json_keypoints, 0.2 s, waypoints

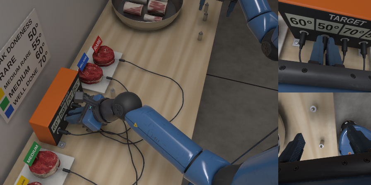R 367 -513 103, 9 -7 -99, -99 -15 -8, 94. L 631 96 59, 79 10 -61, 12 -99 0, 12. Base. Camera 259 463 848, 23 -54 -81, -92 -40 1
{"right": {"points": [356.3, -505.1, 222.1, 423.6, -504.6, 107.5, 311.2, -521.5, 98.2]}, "left": {"points": [536.8, 84.9, 132.0, 632.9, 80.6, 58.6, 629.1, 112.0, 58.6]}, "base": [0.0, 0.0, 0.000]}

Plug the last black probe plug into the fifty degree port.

{"right": {"points": [360.2, -504.5, 221.0, 427.0, -504.1, 106.2, 314.6, -521.0, 97.3]}, "left": {"points": [548.4, 86.5, 130.6, 645.4, 88.0, 59.1, 642.9, 108.3, 59.1]}, "base": [0.2, 0.0, 0.000]}
